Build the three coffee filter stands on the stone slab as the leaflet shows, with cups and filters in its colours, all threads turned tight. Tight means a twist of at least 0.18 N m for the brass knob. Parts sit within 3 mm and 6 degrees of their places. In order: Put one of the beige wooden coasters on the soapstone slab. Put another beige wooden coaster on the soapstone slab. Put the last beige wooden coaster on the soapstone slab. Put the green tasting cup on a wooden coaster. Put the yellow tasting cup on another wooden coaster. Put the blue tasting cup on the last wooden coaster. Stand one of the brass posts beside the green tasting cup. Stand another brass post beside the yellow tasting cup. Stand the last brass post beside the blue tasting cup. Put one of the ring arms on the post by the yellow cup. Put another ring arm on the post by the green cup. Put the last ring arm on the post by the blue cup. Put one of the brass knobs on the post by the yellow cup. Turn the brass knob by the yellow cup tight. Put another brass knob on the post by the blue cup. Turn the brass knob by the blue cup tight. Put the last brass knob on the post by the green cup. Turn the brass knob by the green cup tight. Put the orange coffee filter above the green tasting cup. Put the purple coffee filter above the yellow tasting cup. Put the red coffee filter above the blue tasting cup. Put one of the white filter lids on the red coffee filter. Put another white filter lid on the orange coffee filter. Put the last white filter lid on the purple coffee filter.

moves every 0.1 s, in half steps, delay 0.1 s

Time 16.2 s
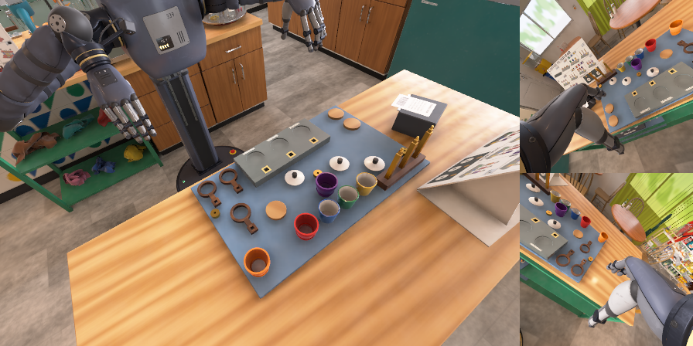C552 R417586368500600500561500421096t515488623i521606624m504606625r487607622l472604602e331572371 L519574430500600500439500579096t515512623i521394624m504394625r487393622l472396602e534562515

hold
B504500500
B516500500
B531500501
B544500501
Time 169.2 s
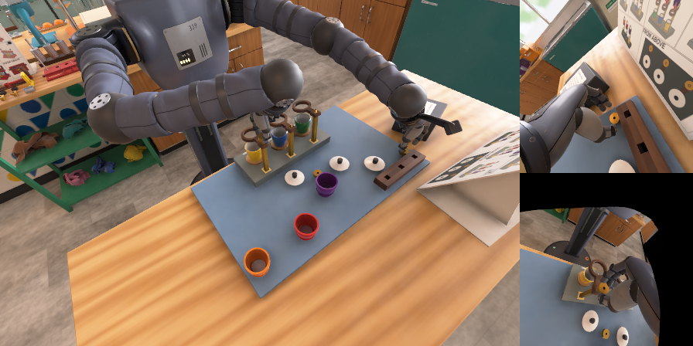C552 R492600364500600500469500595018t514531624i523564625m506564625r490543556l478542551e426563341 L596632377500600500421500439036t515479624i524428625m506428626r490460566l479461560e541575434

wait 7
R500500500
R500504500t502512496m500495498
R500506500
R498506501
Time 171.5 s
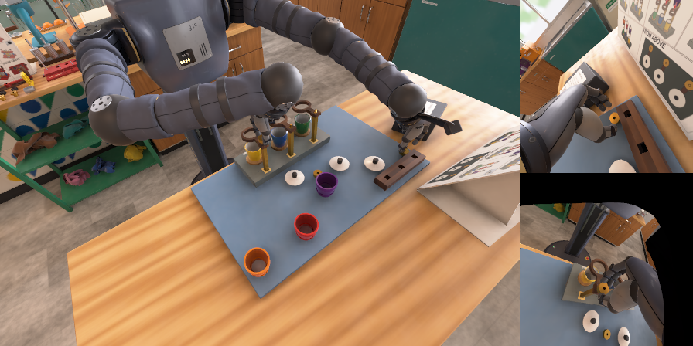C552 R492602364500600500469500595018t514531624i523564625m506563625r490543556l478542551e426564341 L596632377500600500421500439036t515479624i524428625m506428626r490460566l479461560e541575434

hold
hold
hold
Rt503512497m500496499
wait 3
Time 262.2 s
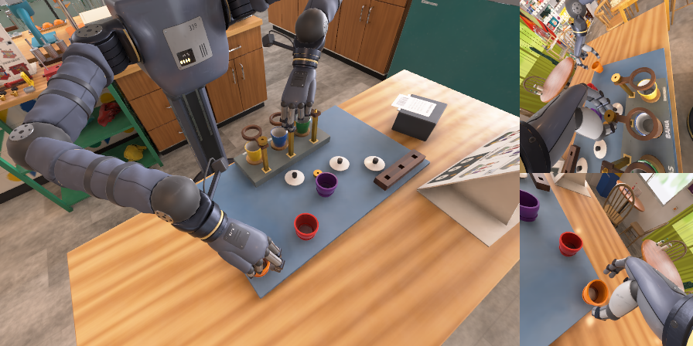C552 R485622295500600500593500463071t515504624i524590626m506590625r490541566l479539560e388569332 L511604378500600500531500595025t516474625i524434626m506435625r490459556l478459551e555537470

L497498499500432500500r500501506l501501505
L499500498500424500500t499502500i500497500r500501504l500501504
L499500498500414500500i500500499r500500503
L497500499500404500500r500500502l500500502
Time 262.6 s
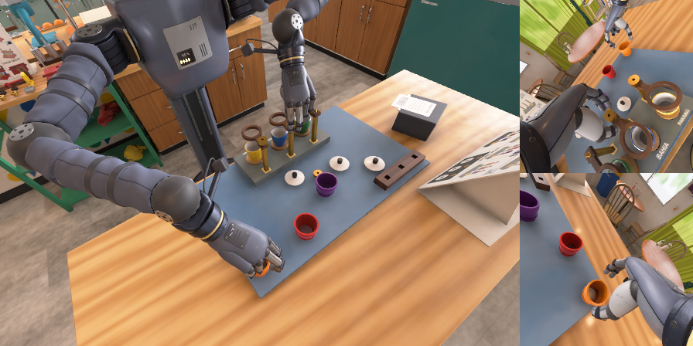C552 R485622295500600500593500463071t515504624i524590626m506590625r490541566l479539560e388569332 L511604378500600500477500597038t515479625i524426626m506428625r490460561l478460556e554536466

L497500499500392500500e457478407
L499500498502386499500r500500502
L501500497502384499500r500500502l500500502e441488398
L499500498502382499500r500500502
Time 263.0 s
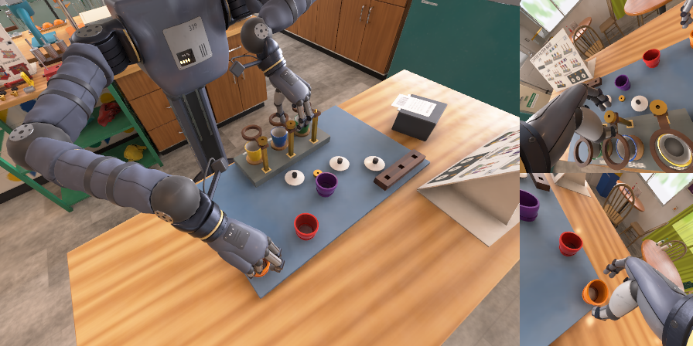C552 R485622295500600500593500462071t515504624i524590626m506590625r490541566l479539560e388569332 L511604378499600499414500551038t515480625i524427625m506428625r490460563l478460557e546532448

L498500501503382498500r500500502e435490417
L498502501504390500500t500492500i500506500m500507500l501500501e438486434
L498500501502408499500t500487500i500511500m500512500
L498500501502434499500t500487500i500511500m500512500e473500472
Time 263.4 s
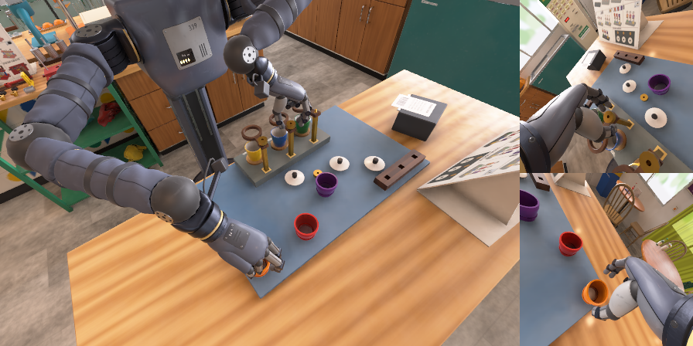C552 R485622295500600500593500462071t515504624i524590626m506590625r490541566l479539560e388569332 L511604378500600500405500470031t515476625i524430625m506431625r490460566l479461559e533530431

L500500500501468502500t500495500m500505500
Lt500500499i500505500m500500499
Lt501493498i500501500m500504498
L500500500500500500500t502486496i499502499m500507497r500500498l500500498
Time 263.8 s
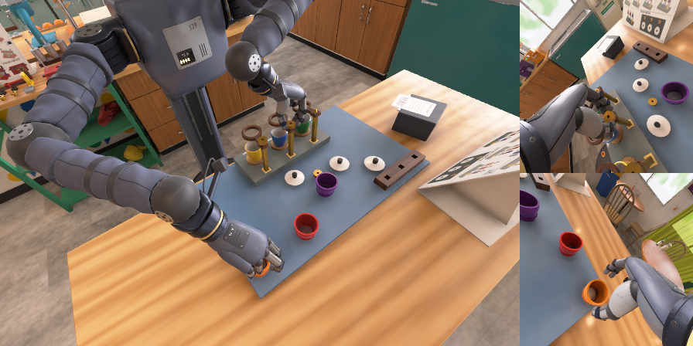C552 R485622295500600500593500462071t515504624i524590626m506590625r490541566l479539560e388569332 L511604378500600500413500450020t514472625i524438626m506436626r490460566l479461559e530531427

L500500500i499502499r500500497
Li499504499l501500497
Lt501488497r500500497
L499500503500510500500r500500497l501500498
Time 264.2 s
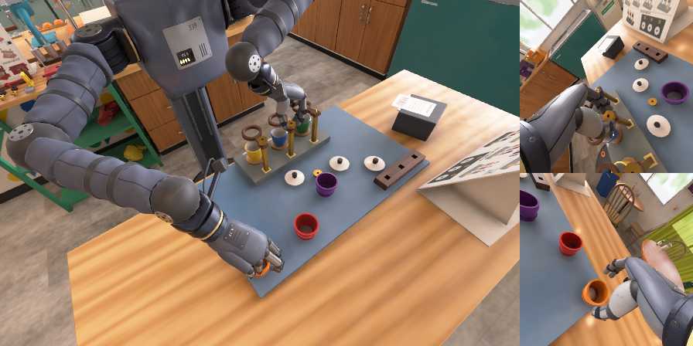C552 R485622295500600500593500462071t515504624i524590626m506590625r490541566l479539560e388569332 L511604378500600500413500450018t515470625i524437626m506437626r490460563l479460557e530531427

L499500503500532500500i499505498l500500498
L501500502500558500500t500488497r500500497l500500498
L501500502500582500500e524480539
L499500503500596500500r500499497l500500498
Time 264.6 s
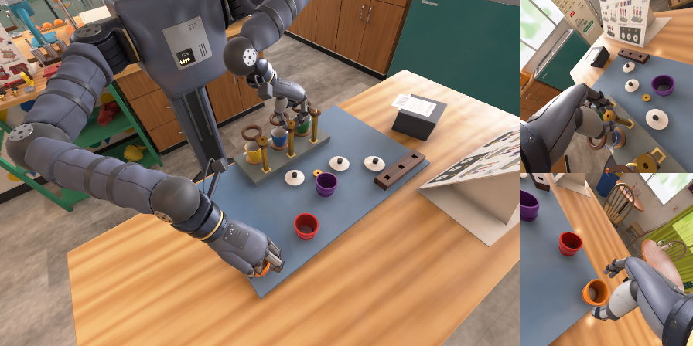C552 R485622295500600500593500462071t515504624i524590626m506590625r490541566l479539560e388569332 L511604378500600500402500479018t516470625i523438625m506437626r491460560l479460554e532529430

L499500503500600500500t500486496m500508497l500499498
L501500502500600500500t500485495i499506498e550496573
L501500502500600500500t500484495r499499499l500499499
L501500502499600503500t499484495r499499499l500499499e552512588
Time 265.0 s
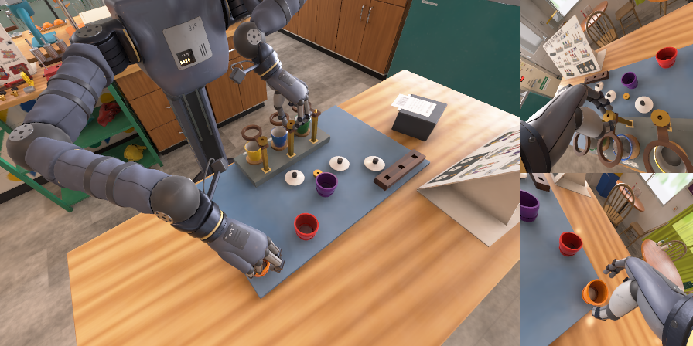C552 R485622295500600500593500463071t515504624i524590626m506590625r490541566l479539560e388569332 L511604378500600501415500552017t516470624i523438625m506437626r491459557l479459552e541527443

L501500502499602503500
L501500502498598501500r500499499l500499499e540522583
L503500501498588501500
L503500501501580502500e517508550
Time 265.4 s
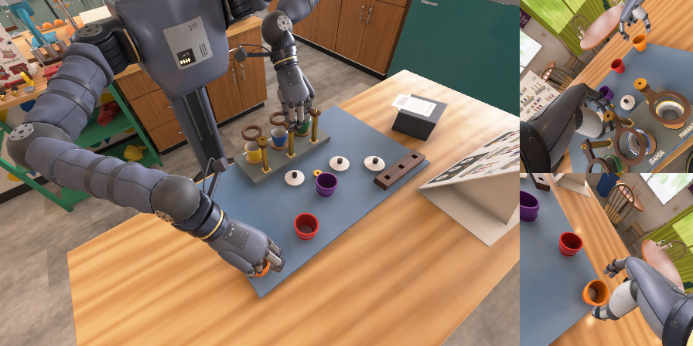C552 R485622295500600500593500463071t515504624i524590626m506590625r490541566l479539560e388569332 L511604378501600500480500598017t515469624i523438625m506437626r490458556l478458551e552531464

L503500501501574502500
L502500499499568503500
L503500498499564503500e517542514
L503500498499562503500e520564507
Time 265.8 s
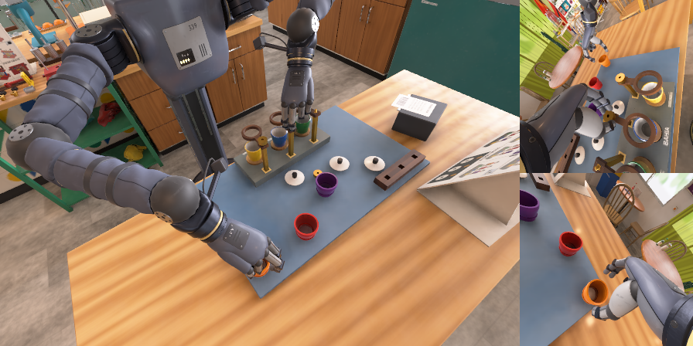C552 R485622295500600500593500462071t515504624i524590626m506590625r490541566l479539560e388569332 L511604378501600501526499596017t515469624i523438625m506437626r490458556l478458551e553533469

L503500501498562501500t499486496r500499500
L503498501500544500500t499493498i500503499m500504499
Lt500501500i500499500m500499500r500501500
L497500499500484500500t500502500i500498500m500498500r500501500
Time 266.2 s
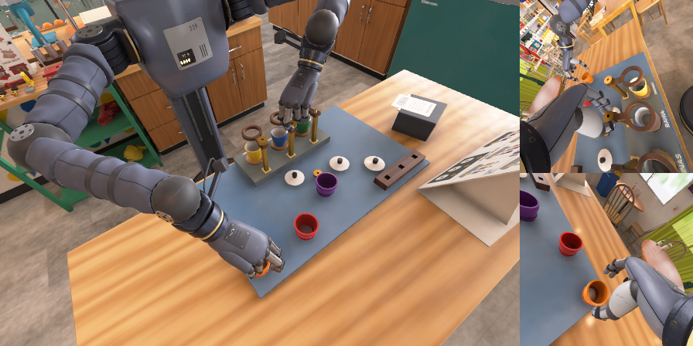C552 R485622295500600500593500462071t515504624i524590626m506590625r490541566l479539560e388569332 L511604378500600500559500581018t515470625i524437625m506436626r490457556l478458551e556544469

L498500501500452500500t500502500i500497500m500497500
L499500503500436500500t500503500i500496500m500496500
L498498501500432500500t500508500i500492500m500492500r500501502l500501502
L497498499500430500500t500507500r500501503l500501503e492480486
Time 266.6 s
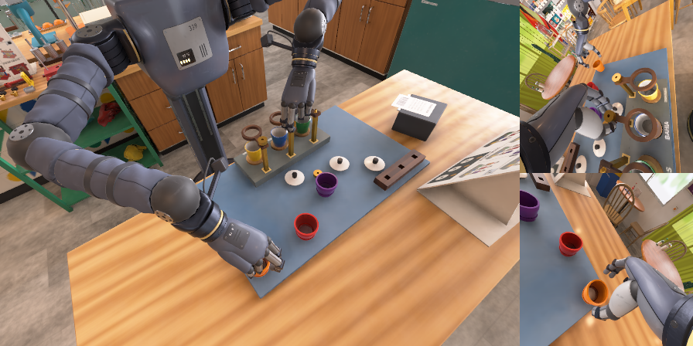C552 R485622295500600500593500462071t515504624i524590626m506590625r490541566l479539560e388569332 L511604378500600500527500596026t515473625i524433625m506432626r490458556l478458551e555539470

L499500498500428500500r500501507l501502506
L499502498500420500500m500499499r500501506l500501504
L499500498500414500500l500500503e476476440
L497500499500404500500r500500502l500500502
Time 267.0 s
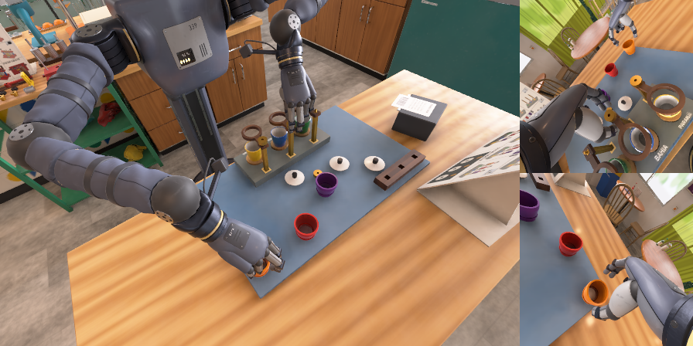C552 R485622295500600500593500462071t515504624i524590626m506590625r490541566l479539560e388569332 L511604378499600500471500596037t515479625i524428625m506427625r490460563l478460556e553535465

L497500499502390499500r500500502e452474403
L499500498502384499500
L499498498502382499500r500500502l500500501e437488400
L500500500502382499500
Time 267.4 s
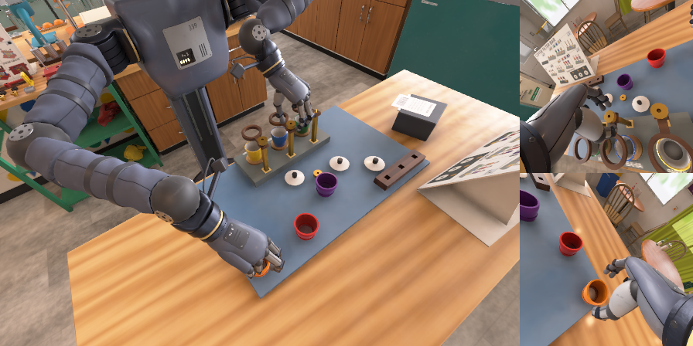C552 R485622295500600500593500462071t515504624i524590626m506590625r490541566l479539560e388569332 L511604378499600499411500545037t515480625i524428625m506427625r490460565l478460558e545530447

L500500500503384498500t500498500l501501501e440500421
L498502501504396500500t500490500i500508501m500508501
L498500501503414501500t500487500i500511501m500511501e463506459
L498502501501444502500t500488500i500512500m500512500e473496476
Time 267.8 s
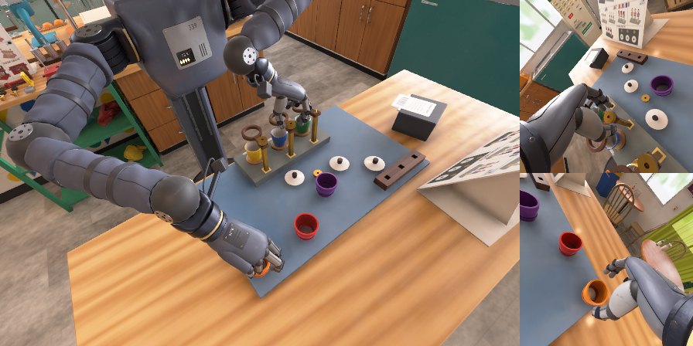C552 R485622295500600500593500462071t515504624i524590626m506590625r490541566l479539560e388568332 L511604378500600500406500466029t515474625i524431626m506431626r490460566l479461559e533531430

L498500501500476500500t500497499i500503499m500502499
Lt501492497i499502498m500503498r500500498l500500499
Lt502486495i499504498m500505497r500500497l500500497
Lt502485495i499506498m499507497
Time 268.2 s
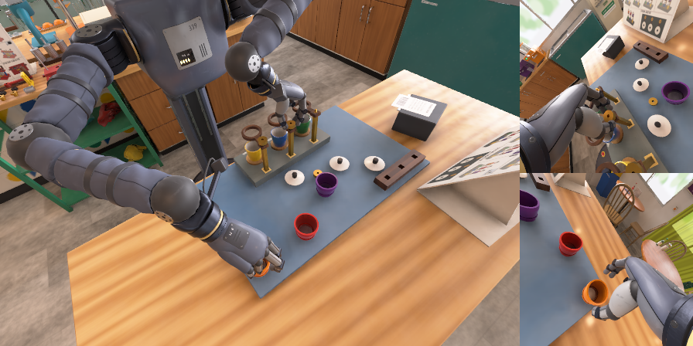C552 R485622295500600500593500462071t515504624i524590626m506590625r490541566l479539560e388569332 L511604378500600500413500450019t515470624i524436625m506435626r490460565l479461559e530530427

Lt501487496i499507498r500500497l501500497
L500498500r500500497l501499498
L500498500500518500500l501499498
L500498500500546500500r500500497l500500498
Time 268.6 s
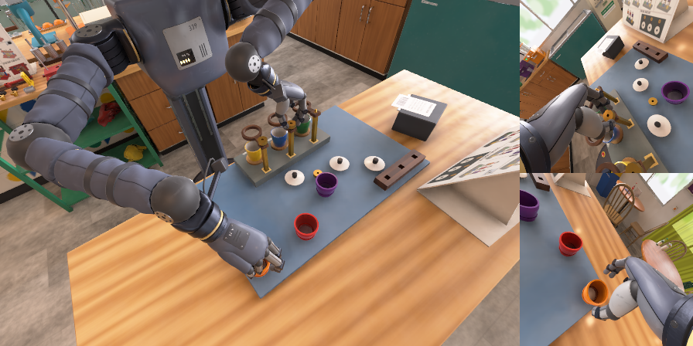C552 R485622295500600500593500462071t515504624i524590626m506590625r490541566l479539560e388569332 L511604378500600500413500452018t515468624i524437625m506435625r491460562l479460555e530530427

L501498502500574500500
L501498502500598500500r499500497l500500498e536480551
L499498503500612500500
L499498503498614501500e555492582
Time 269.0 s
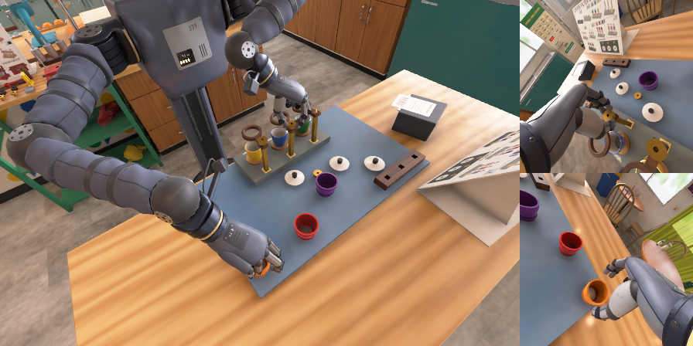C552 R485622295500600500593500463071t515504624i524590626m506590625r490541566l479539560e388569332 L511604378500600500401500511017t516468624i524437625m505435625r490460559l479460553e534527434

L499498503498614501500t499488496r500499498l500499499
L501498502500616500500e561516601
L501498502500610500500
L501498502498600501500r500498499l500499499e539520586
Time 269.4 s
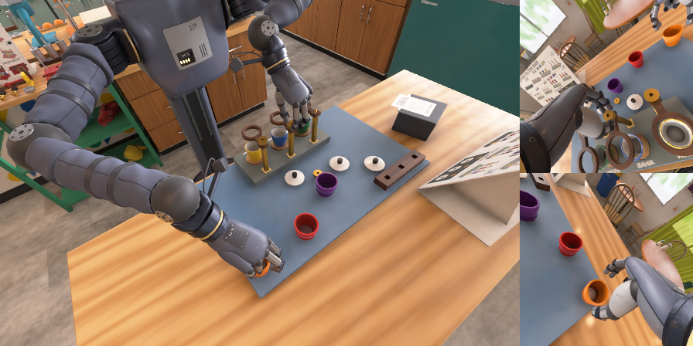C552 R485622295500600500593500463071t515504624i524590626m506590625r490541566l479539560e388569332 L511604378501600501444500583017t516468624i524437625m505435625r490459557l479459552e546528453

L501498502499590503500e522506568
L502498499499578503500
L502498499499568503500
L502498499499564503500
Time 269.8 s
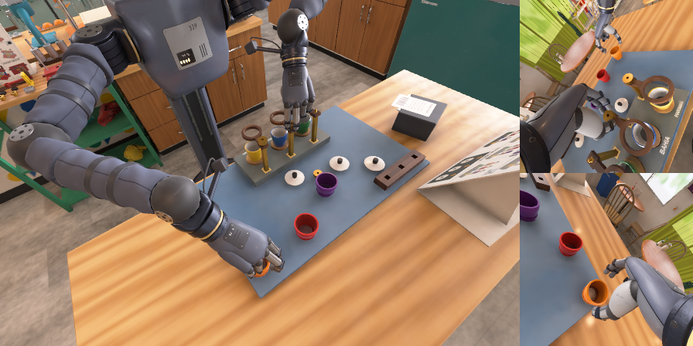C552 R485622295500600500593500462071t515504624i524590626m506590625r490541566l479539560e388569332 L511604378501600501505499600017t516468624i524437625m505435625r490458556l478458551e552531467

L502496499498564501500
L503498498500566500500
L502498499501552502500t499494499i500503500m500504499
Lt500499500i500501500m500501500
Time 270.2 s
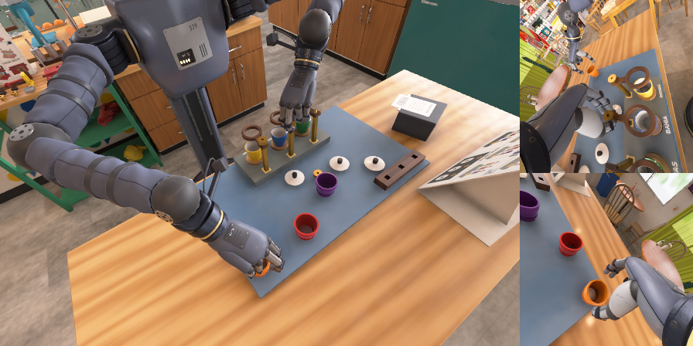C552 R485622295500600500593500462071t515504624i524590626m506590625r490541566l479539560e388569332 L511604378500600500550499587017t516468624i524437625m505435625r490458556l478458551e555538469

L500498500500488500500t500501500i500498500m500498500
L498498501499458498500t500502500i500497500m500497500
L498498501499440498500t500503500i500496500m500496500
L498500501500436500500t500507500i500493500m500493500r500501502l500501501e494478497
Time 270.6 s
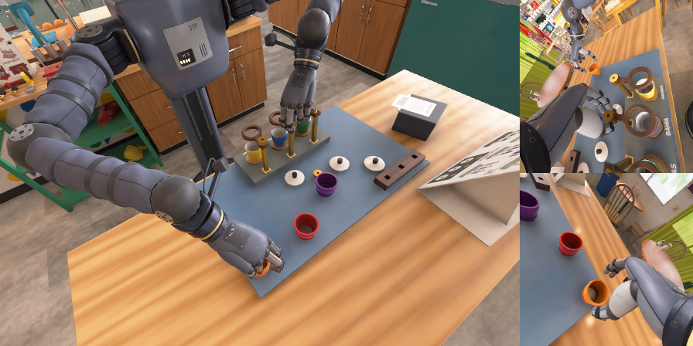C552 R485622295500600500593500462071t515504624i524590626m506590625r490541566l479539560e388569332 L511604378500600500536500593022t516471624i524434625m505433625r490458556l478458551e555537470

L497500499500436500500t500507500m500495500r500503503l501503503e501506490
L500500500500432500500t499506500m501497500r500501506l501502505
L500500500500422500500i500498500r500501504
L497498499500412500500r500500503l500500502
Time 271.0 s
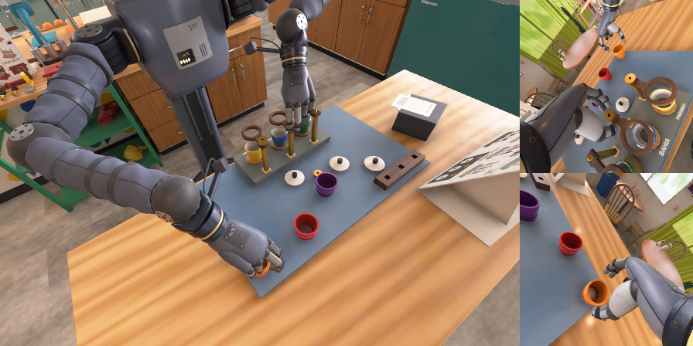C552 R485622295500600500593500463071t515504624i524590626m506590625r490541566l479539560e388569332 L511604378500600501479499598036t515478624i524428625m506427625r490460561l479461555e553534465

L496500497500402500500r500500502l500500502e464474419
L498500497500392500500r500500502
L501500497502386499500r500500502l500500502e443480399
L500502500502384499500r500500502l500500502
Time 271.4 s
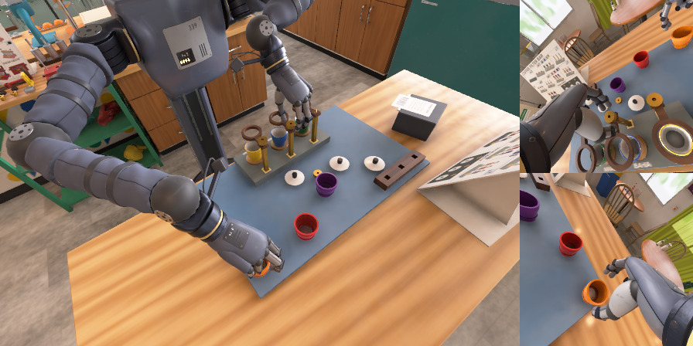C552 R485622295500600500593500462071t515504624i524590626m506590625r490541566l479539560e388569332 L511604378499600499422500563037t515479624i524427625m506427625r490460563l479461557e547530452

L498500501502384499500r500500502e441500411
L498502501503386498500l500500502e436492423
L498502501503396501500t500492500i500509500m500509500e441490439
L498500501503412501500t500488500i500512500m500512500
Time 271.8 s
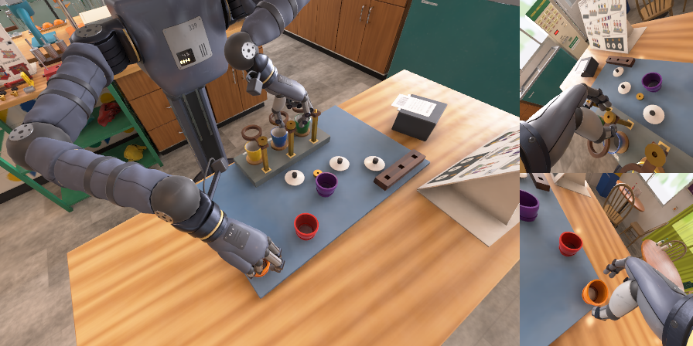C552 R485622295500600500593500462071t515504624i524590626m506590625r490541566l479539560e388569332 L511604378500600499401500483037t515479624i524428625m506428626r490460565l478461559e535529433

L500498500502442499500t500488500i500513500m500513500
L501500502500474500500t500496500i500506500m500506500
Lt501497499i499501499m500502498
Lt501491497i499502498m500504497r500500499l501500498
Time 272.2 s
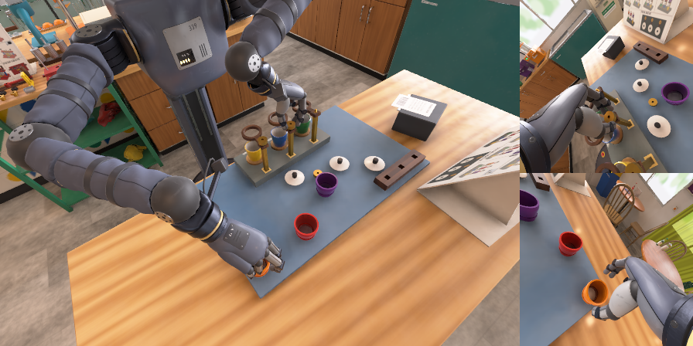C552 R485622295500600500593500462071t515504624i524590626m506590625r490541566l479539560e388569332 L511604378500600500414500449020t514472625i525439626m507437627r490460566l478461560e530530427

Lt502485496i498505498m499506497r500500497
L499500498t502485495i499506498m499507497l501499497
L500500500502504499500t502483495i499508498m499509497r500500497l501500497
L500500500502520499500t503475490i498513495m500513494r500500497
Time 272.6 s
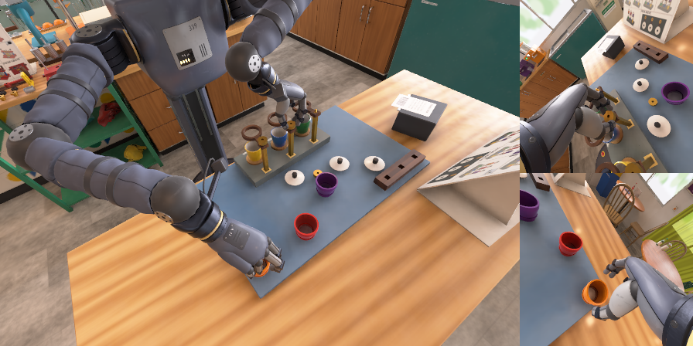C552 R485622295500600500593500462071t515504624i524590626m506590625r490541566l479539560e388569332 L511604378500600500413500450018t515470624i524438625m506437626r490460563l479460557e530530427

L500500500501538502500t502477492i498512496r500500497l500500498
L500500500501556502500t502476492i498513496r500500497l500500498
L501500502500570500500t501481494i498510497m500511496r500500497l500500498e521480534
L499500503498576501500l500499498
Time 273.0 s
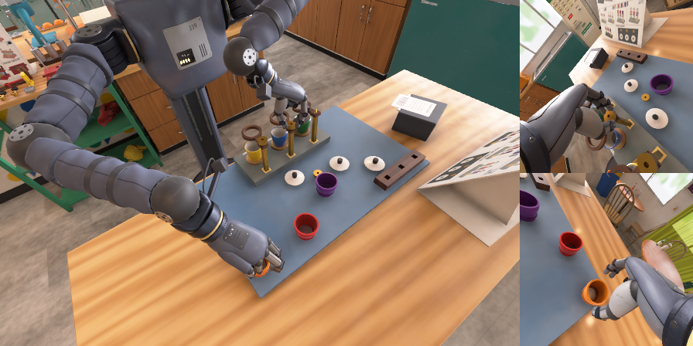C552 R485622295500600500593500462071t515504624i524590626m506590625r490541566l479539560e388569332 L511604378500600501402500481016t516469624i525439625m506438625r491460560l479461554e532529430

L499500503498576501500r499499498l500499498
L500500500500576500500
L500500500500576500500e536496556
L501500502500574500500t500478492i498511496m499511495r500499499l500499499
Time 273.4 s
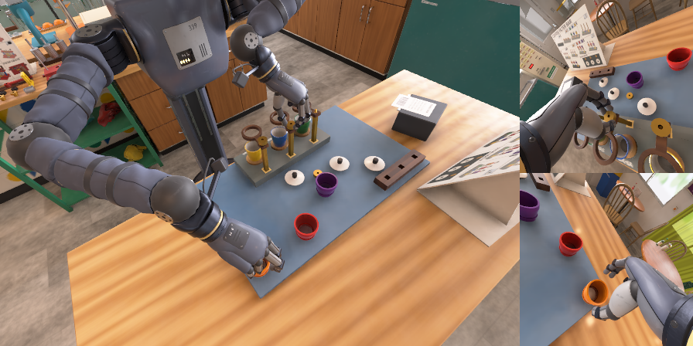C552 R485622295500600500593500463071t515504624i524590626m506590625r490541566l479539560e388569332 L511604378500600501407500538017t516470624i524439625m506438626r490460557l479460552e538526440

L501500502498574501500t500475491i498512496m499512495
L501500502499576503500t500474490i497513496m499513494r500498499e538510568
L501500502501576502500t501472488i497514495m500514493l500499499
L501500502500576500500
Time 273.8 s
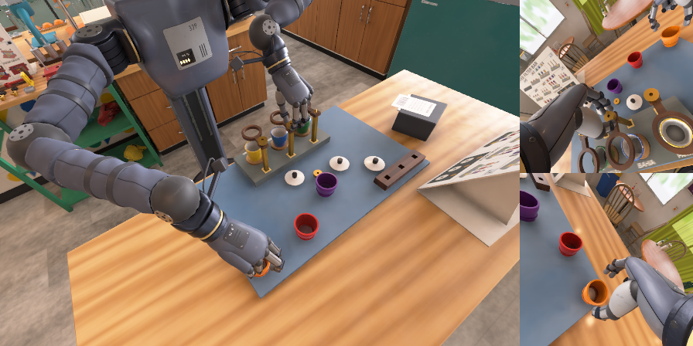C552 R485622295500600500593500462071t515504624i524590626m506590625r490541566l479539560e388569332 L511604378500600501443499582016t516469624i524439625m505438625r490458556l478459551e546528453

L503500501500576500500t500472489
L501500502499576503500e519516551
L501500502499576503500
L500500500500572500500t496473488m499513494
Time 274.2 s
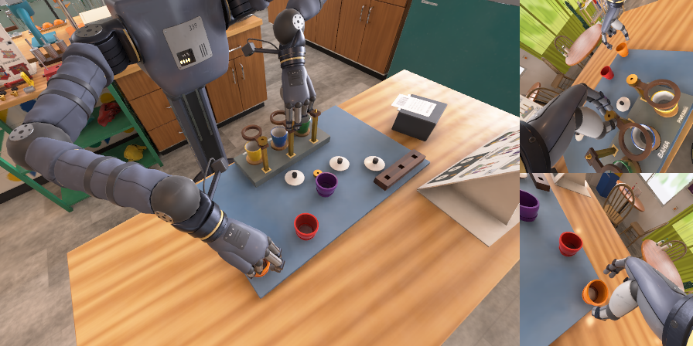C552 R485622295500600500593500462071t515504624i524590626m506590625r490541566l479539560e388569332 L511604378500600501496499600016t520469624i524438626m506439625r490457556l478458551e552531466

L502500499500568500500t494473488i498515494
L502500499501560502500t492473489e518554508
L503500501499552503500
L501500502499536503500t489474489i497516494
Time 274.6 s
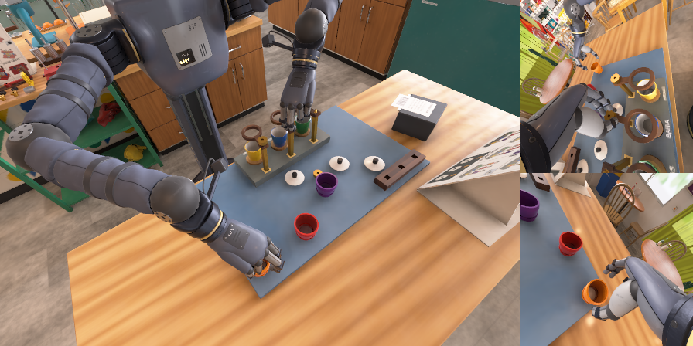C552 R485622295500600500593500462071t515504624i524590626m506590625r490541566l479539560e388569332 L511604378500600500542500591014t523468624i524438625m505440624r490457556l478458551e555538470

hold
Lt487475489
hold
L500500500502486499500t485475489
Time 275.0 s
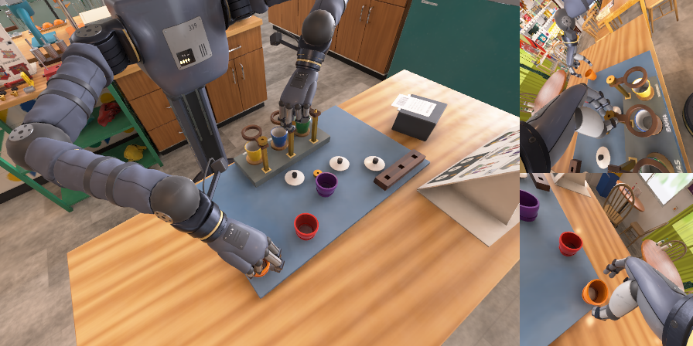C552 R485622295500600500593500462071t515504624i524590626m506590625r490541566l479539560e388569332 L511604378500600500551500586014t523467624i523437625m504440625r490457556l478458551e556543470

L500500500502462499500
L501500502502450499500
L500500500500448500500t493477491i498514496m501512495e488464495
L500500500500460500500t496489497i499506499m501506498
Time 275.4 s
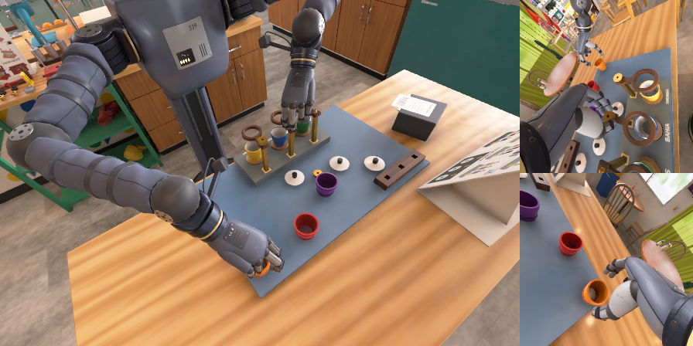C552 R485622295500600500593500463071t515504624i524590626m506590625r490541566l479539560e388569332 L511604378500600501525499597015t517468624i523439625m504438625r490457556l478458551e555538470

L500500500500480500500t504500500i500498500m500501500
Lt504501500i500496500m499500500
Lt504502499i500495500m499499499
Lt501502499i500495500m499497499
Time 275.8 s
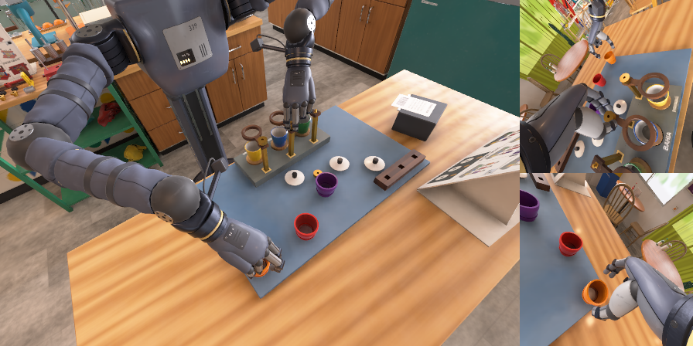C552 R485622295500600500593500463071t515504624i524590626m506590625r490541566l479539560e388569332 L511604378500600500511500599020t519471624i523437625m504437626r490457556l478458551e554534469

Lt499508500i500492500m500491500r500502502l500501501
Lt497508500i500493500m501492500r500502506l501502505
Lt496506501m502494500r500500505l500502504
Lt497501500i500499500m502499500r500500503l501502506
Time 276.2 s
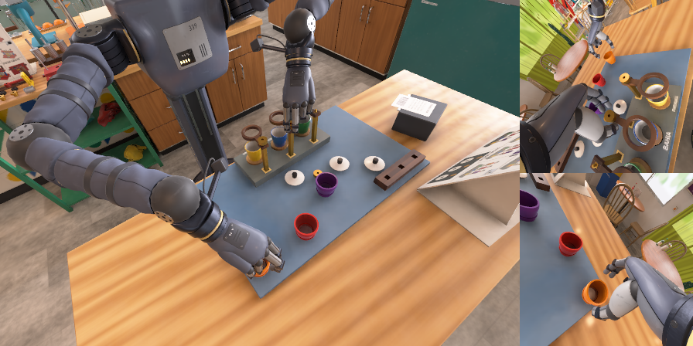C552 R485622295500600500593500462071t515504624i524590626m506590625r490541566l479539560e388569332 L511604378500600500511500599035t518478624i523428625m504429625r490459560l478460554e554535469

L500484500500498500500r500500502
L500462500500496500500t499499500r500500502l501501504
L506454494500480500500r500500502
L513460486500460500500r500500502e484464488
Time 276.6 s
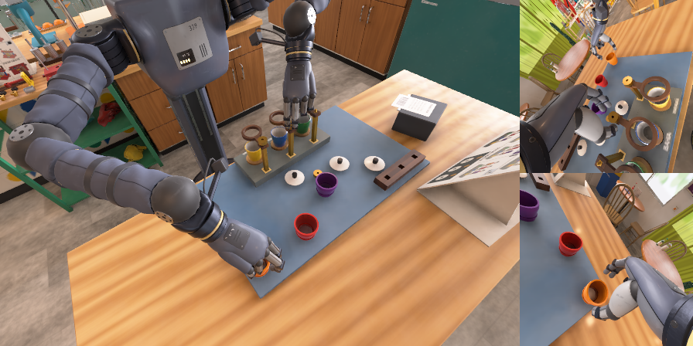C552 R485622295500600500593500462071t515504624i524590626m506590625r490541566l479539560e388569332 L512598378500600500505500600035t516478624i523428625m506428625r490459563l479461559e553532470

L519476480500448500500r500500502e480462477
L521490479500442500500e479470466
L520498478499440498500r500501501e478478457
L520500478499440498500r500501501
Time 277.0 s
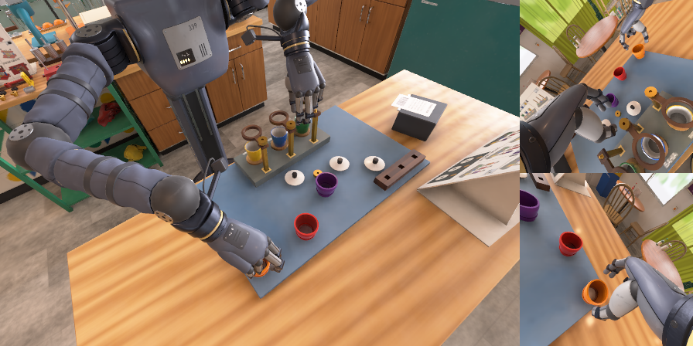C552 R485622295500600500593500462071t515504624i524590626m506590625r490541566l479539560e388569332 L515595374499600500469500595035t515478624i523428625m506428625r490459565l479461560e550526465

L521500479500440500500
L521500479500440500500
L519500480502440499500
L519500480502440499500e464486444
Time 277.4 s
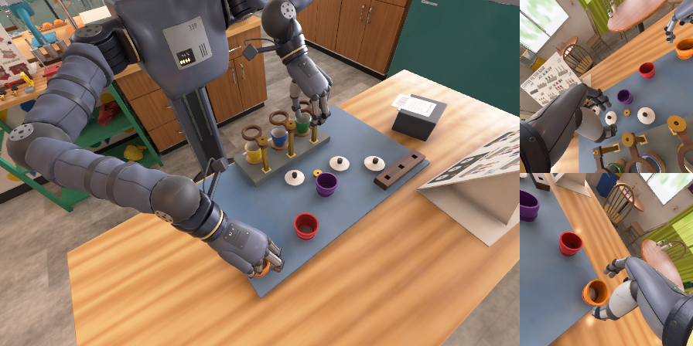C552 R485622295500600500593500462071t515504624i524590626m506590625r490541566l479539560e388569332 L520595369500600500430500571035t515478624i523428625m506428625r490460566l479461560e545523455

L518500479500442500500e463488447
L521500479499442498500
L521500479499440498500
L521502479500440500500
